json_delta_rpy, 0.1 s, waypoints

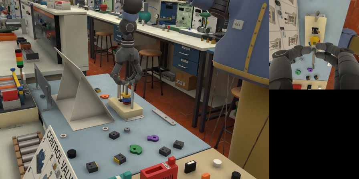R 668 -201 145, 0 0 -100, -100 0 0, 11, tips 0 -19 158, 15 13 159, -15 15 160. Base. Camera 1208 801 567, -47 -80 -37, -87 49 3

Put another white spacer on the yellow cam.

{"arm": {"position": {"x": -3.0, "y": -0.3, "z": -23.0}, "rotation": {"roll": 0.0, "pitch": 0.1, "yaw": 0.0}, "grip": 0.00, "thumb": {"thumb_x": 0.0, "thumb_y": 5.3, "thumb_z": -2.1}, "index": {"index_x": 0.0, "index_y": -1.8, "index_z": -0.1}, "middle": {"middle_x": 0.0, "middle_y": -1.7, "middle_z": -0.7}}, "base": {"forward": 0.2, "left": 0.2, "turn_left": 0.0}}
